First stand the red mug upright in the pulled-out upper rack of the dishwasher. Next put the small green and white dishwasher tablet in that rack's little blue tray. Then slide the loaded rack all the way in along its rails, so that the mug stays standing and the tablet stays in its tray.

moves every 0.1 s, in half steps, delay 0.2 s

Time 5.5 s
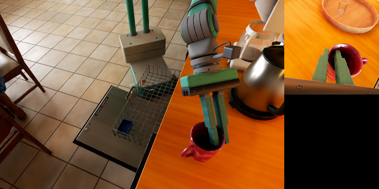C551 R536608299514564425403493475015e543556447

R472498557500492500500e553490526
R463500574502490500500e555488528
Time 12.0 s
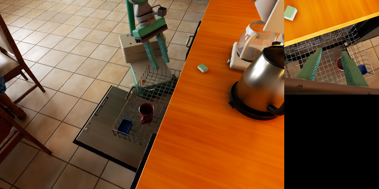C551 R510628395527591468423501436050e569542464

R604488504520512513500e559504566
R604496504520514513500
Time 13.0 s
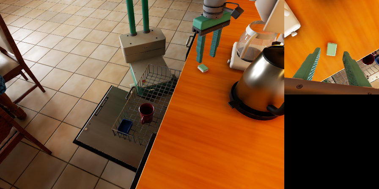C551 R551624397504599490412499453057e593543489

hold
hold
R500516498502500500494
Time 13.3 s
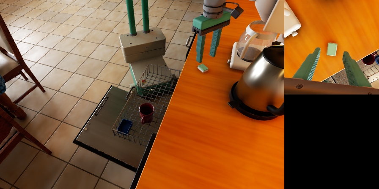C551 R552624397505599490412499453057e593543489

R498532498
R498546498500502500495
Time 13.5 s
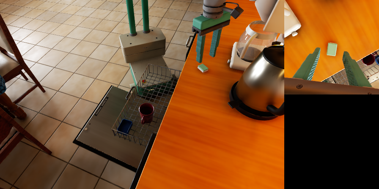C551 R552624397505599490412500453055e593543489

R500554498
R500546498
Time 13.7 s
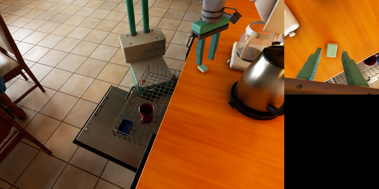C551 R551629397505599491412500453045e592545488

R500530498
R500516500
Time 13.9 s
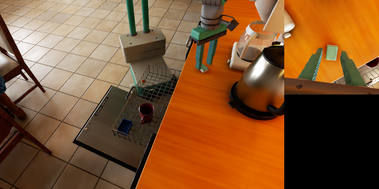C551 R551635396505600491411500453046e592548488

hold
hold
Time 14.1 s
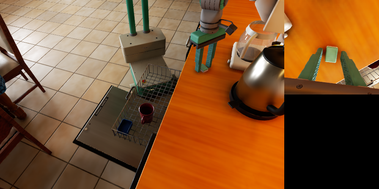C551 R551638396505599491411500454046e592550487

R500498500500500500493
hold
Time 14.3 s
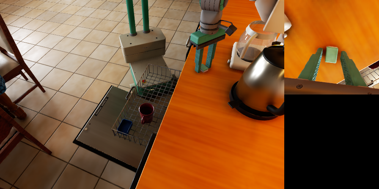C551 R551638396505599491411500454046e592551487

R500500500500500500493
hold
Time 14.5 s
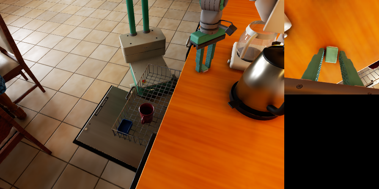C551 R551638396505599491411500454039e592551487

R500500500500500500493
hold
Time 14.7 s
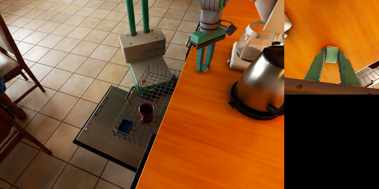C551 R551638396505599491411500454031e592551487

R500500500500500500493
hold
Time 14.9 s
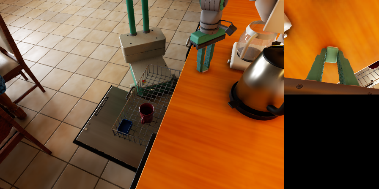C551 R551638396505599491411500454027e592551487

R500498500
R496488501500500500504
R494474501
R492462503
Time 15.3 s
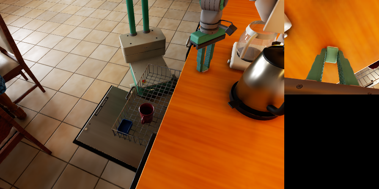C551 R551638396505599491411500453027e592551487

R490456503
R492462503
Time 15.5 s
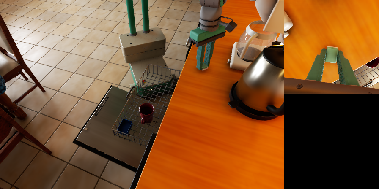C551 R551634397505599491411500454027e592549487

R496474503
R496486501
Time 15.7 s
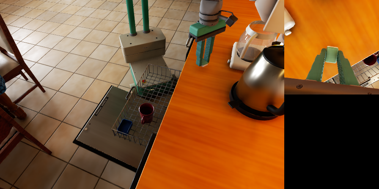C551 R549629397505599491411500454027e592546488

hold
R500500500
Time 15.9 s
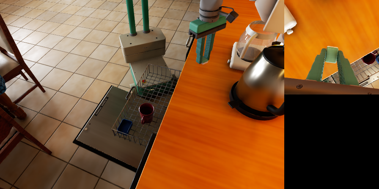C551 R549627397505599491411500453027e592544488

hold
R498500498
R483500494500498500500
R462500488500494500500
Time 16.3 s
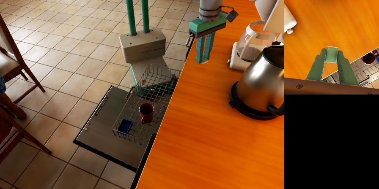C551 R549627397505599491411500453027e592544488

R438500481500490500500
R419498476500488500500e462506449
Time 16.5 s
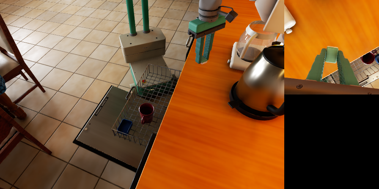C551 R547627397504599491412500453027e591544487

R405498472498486500500
R398500471498484500500
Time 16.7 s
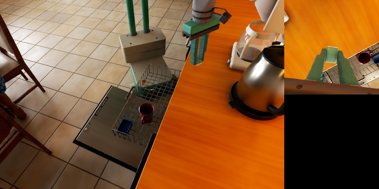C551 R541627395505599491414500450027e588544483

R398502469498484500500
R398504469498484502500
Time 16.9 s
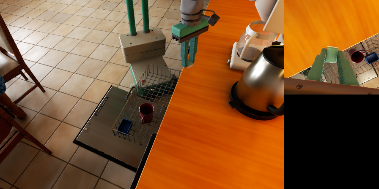C551 R530627392505599491416500445027e583545476

R398510469500484502500
R398518471500486500500
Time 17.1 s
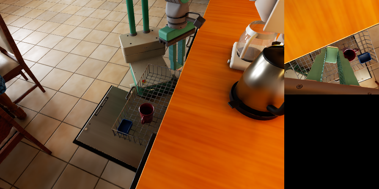C551 R519627388506599491420499440027e576545469

R400526471498486500500
R405534472498484500500
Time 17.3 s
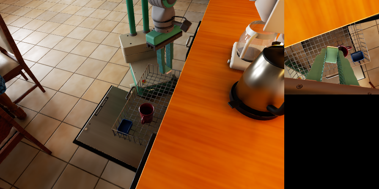C551 R508628385506599492424499435027e568546462

R409544471498484500500
R413554473498484502500
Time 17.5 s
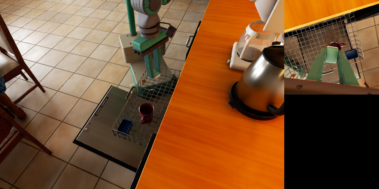C551 R496631382507599492428499431027e559547456

R419564476498484502500
R428574479498484500500
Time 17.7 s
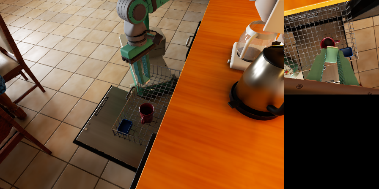C551 R486636379507599492432499426027e550550451

R436582481496484501500
R445588484496486501500
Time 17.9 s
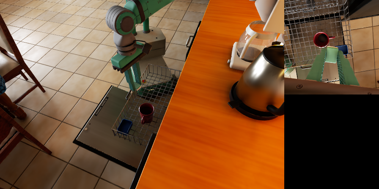C551 R477643376507600493437499422027e541555447

R453594487498486500500
R462598488498484502500
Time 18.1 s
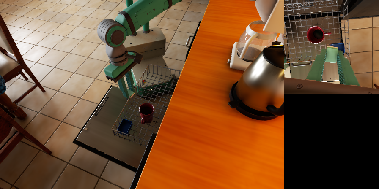C551 R469652374508599493443498418027e533561444

R470602490498484502500
R476602491498484500500
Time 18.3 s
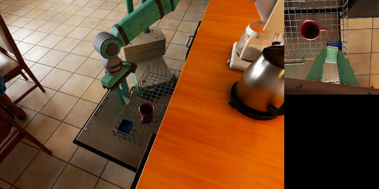C551 R464662373508599493447498415027e526567443

R481604495498484500500
R485606496496486501500
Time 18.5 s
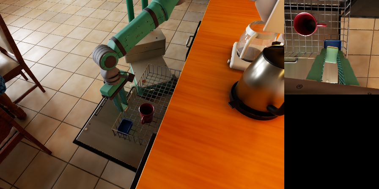C551 R461674372508599493453498412027e519574443

R491604497
R496598499498498500500
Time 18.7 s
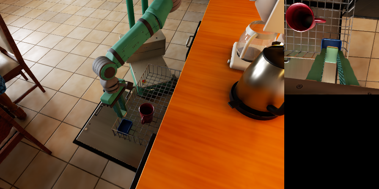C551 R458685371508599494459498409027e513581443

R500580498
R502562498
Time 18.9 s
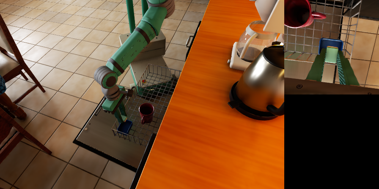C551 R457697371509599493461497408027e507588445

R502546500
R500538500
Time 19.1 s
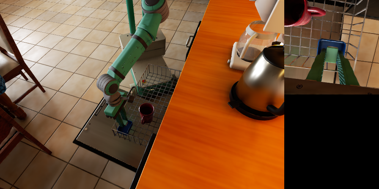C551 R457707371508599493462497408027e501594447

R500532500
R500526500
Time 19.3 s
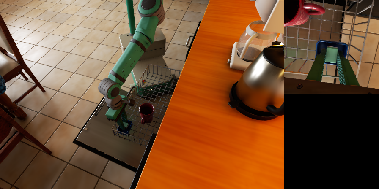C551 R457712371508599493462497408027e498597448

R500516500
hold
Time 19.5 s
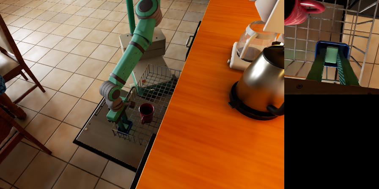C551 R457716371508599493462496408027e495600450

hold
R502500498500500500510
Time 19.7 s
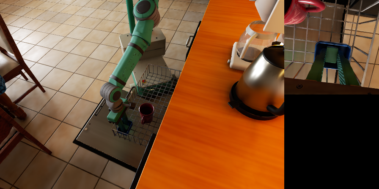C551 R457718371508599493462496408027e493601450

R502500498500500500507
hold
